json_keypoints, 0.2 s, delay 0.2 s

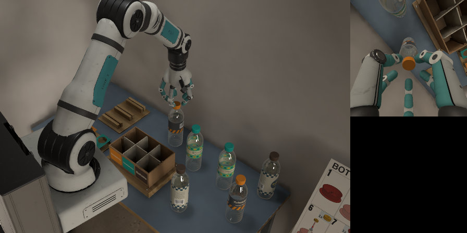R 598 220 239, 0 0 -100, -18 98 0, 50, tips 0 -33 146, 31 -10 147, 19 27 147, -19 27 146, -31 -10 147. Base. Camera -215 -757 1294, 47 57 -67, 78 -62 2
{"arm": {"points": [597.6, 220.6, 359.3, 604.3, 186.1, 239.3, 591.4, 254.8, 239.2], "thumb": [0.0, -33.2, 146.3], "index": [31.3, -10.2, 146.8], "middle": [19.2, 26.6, 146.9], "ring": [-19.2, 26.7, 146.5], "little": [-31.1, -10.3, 146.5]}, "base": [0.0, 0.0, 0.000]}

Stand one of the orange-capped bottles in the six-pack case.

{"arm": {"points": [596.2, 221.6, 336.1, 601.4, 195.7, 216.2, 591.7, 247.1, 216.0], "thumb": [0.0, -23.5, 146.3], "index": [20.4, -6.8, 146.8], "middle": [12.8, 17.4, 147.0], "ring": [-13.3, 18.2, 146.5], "little": [-21.6, -6.9, 146.5]}}
